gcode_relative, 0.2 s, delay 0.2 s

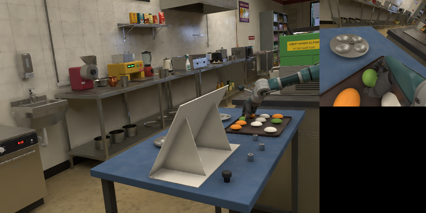R 560 -500 22, 27 15 -95, 49 -87 0, 44, tips 15 6 125, 15 87 126, 6 44 74, -9 40 66, -21 39 59. Base. Camera 63 1018 440, 56 -80 -20, -83 -55 -9

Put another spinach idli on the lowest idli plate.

G91 G1 X0.0 Y0.0 Z0.0 A0.0 B0.0 C0.0 S24.3
M100 (thumb) -0.5 3.9 0.1
M100 (index) 0.0 -1.8 0.0
